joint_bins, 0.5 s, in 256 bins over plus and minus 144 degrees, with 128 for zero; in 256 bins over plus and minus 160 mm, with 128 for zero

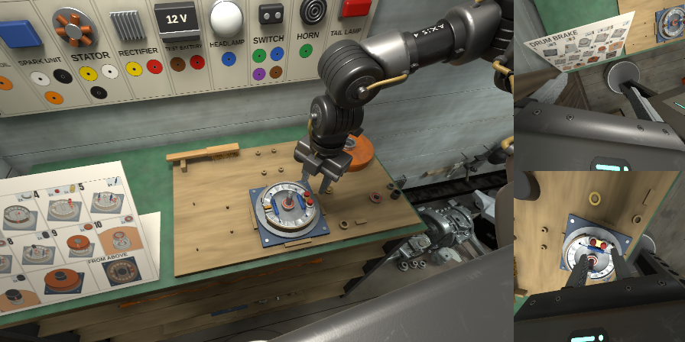R joints 109 40 -118 127 -69 2 56, 429 -271 140, 1 0 -100, -89 -47 -1, 41. L joints 0 138 35 118 -66 54 120, 372 343 496, 16 -15 -97, -55 -83 4, 110. Torso joints 738. Base. Head -18 50. Camera 123 -23 629, 61 -20 -77, -31 -95 0

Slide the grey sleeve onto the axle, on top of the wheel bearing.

130 145 123 126 126 127 102 94 128 128 128 128 128 128 128 255 129 128 128 128 128 128
